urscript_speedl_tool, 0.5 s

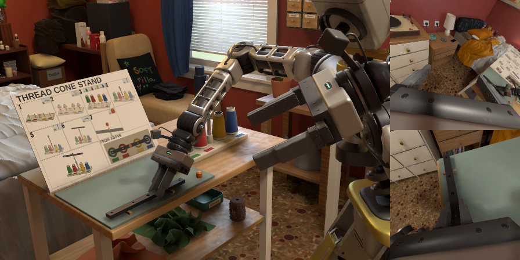R -125 581 1114, -46 74 -48, -72 1 70, 19. L 80 224 576, -88 46 10, 5 -12 99, 110. Base. Camera 1407, -1 34 94, 100 4 0

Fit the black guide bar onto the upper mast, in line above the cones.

speedl(in_tool([0.043, 0.002, -0.058, 0.00, 0.00, 0.00]), a=5) # right
rq_move(255) # right
speedl(in_tool([0.000, 0.000, 0.000, 0.00, 0.00, 0.00]), a=5) # left
rq_move(0) # left
set_base([0.000, 0.000, 0.000])
